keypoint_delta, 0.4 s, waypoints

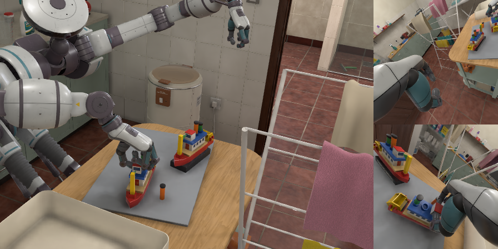R -103 789 1137, 3 100 -3, 98 -4 -21, 11, tips 24 35 133, 26 78 135, 9 55 79. L 261 585 1841, 0 100 0, -49 0 87, 13, tips 24 -35 133, 26 -81 135, 9 -54 93. Camera 891, 3 48 88, 100 -7 0

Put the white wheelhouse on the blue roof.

R500508500510500497490501502t500507497i501491496m500500500 L500500500498500504502500496i500500500m500500500
